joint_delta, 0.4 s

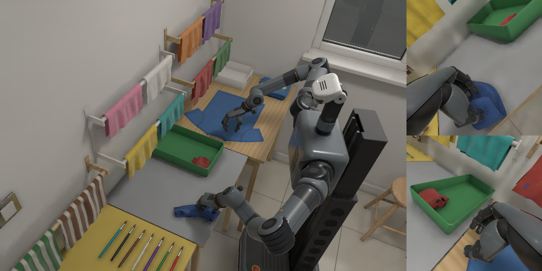R joints 98 131 -133 126 -85 21 -172, 389 -342 121, 0 26 -97, 100 -4 -1, 35, tips 17 21 123, 26 73 125, 6 73 125, -15 73 121. L joints 72 78 -113 132 11 -38 88, 456 140 45, -1 0 -100, -90 43 1, 32, tips 17 -23 123, 26 -71 125, 6 -72 125, -15 -72 121. Torso joints 617. Base. Camera 465 1039 1346, 4 -73 -68, -99 -12 7

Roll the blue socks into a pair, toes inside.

R500501500501499500500501t500500500i500500500m500499500r500499500 L465545510546440478535511t500506500i500495500m500495500r500495500 B500500500
